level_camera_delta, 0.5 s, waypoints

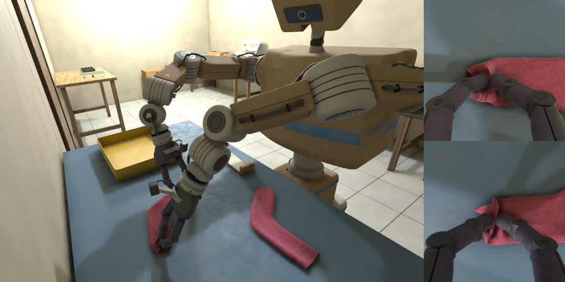R -118 433 582, 28 93 -26, -60 -5 -80, 1, tips 0 -9 146, 0 9 147. L -139 431 394, -52 85 -12, -34 -7 94, 0, tips 0 3 146, 0 -13 146. Base. Camera 450, -2 43 90, 100 5 0

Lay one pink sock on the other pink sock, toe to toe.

R500482496500500500499t500516494i500478490 L501482504t500477486i500536478 B500500500
